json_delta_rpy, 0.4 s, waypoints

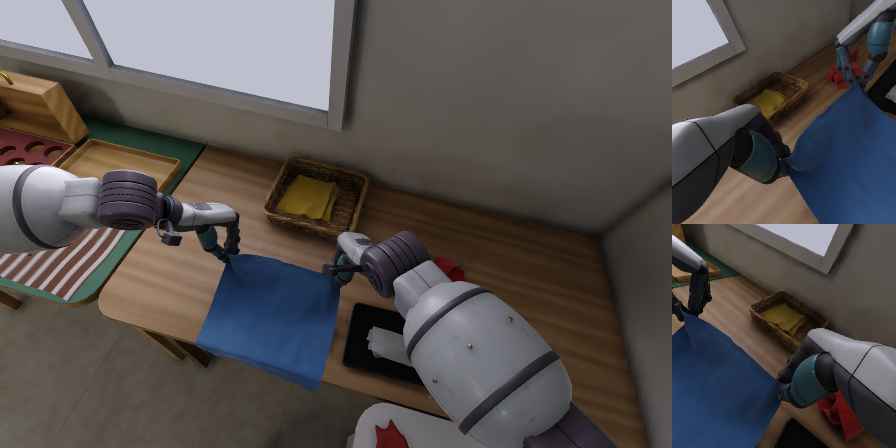R 754 -86 112, -22 13 -97, 87 48 -13, 0, tips 20 49 154, 30 63 155, 6 61 154. L 686 162 108, -13 -21 -97, -98 17 10, 0, tips 19 -49 154, 31 -64 155, 6 -59 154. Base. Camera 441 -191 777, 54 22 -81, 46 -89 7

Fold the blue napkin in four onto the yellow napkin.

{"right": {"position": {"x": 8.6, "y": 1.5, "z": -2.5}, "rotation": {"roll": 0.0, "pitch": -0.6, "yaw": 0.0}, "thumb": {"thumb_x": 2.5, "thumb_y": 18.2, "thumb_z": -6.3}, "index": {"index_x": -1.3, "index_y": -12.3, "index_z": -4.5}, "middle": {"middle_x": 0.6, "middle_y": -5.1, "middle_z": -2.6}}, "left": {"position": {"x": 7.8, "y": 2.0, "z": -1.3}, "rotation": {"roll": 0.2, "pitch": -0.7, "yaw": 0.0}, "thumb": {"thumb_x": 3.5, "thumb_y": -17.5, "thumb_z": -6.0}, "index": {"index_x": -1.8, "index_y": 13.1, "index_z": -4.8}, "middle": {"middle_x": -0.4, "middle_y": 2.8, "middle_z": -1.4}}, "base": {"forward": 0.1, "left": 0.0, "turn_left": 0.0}}
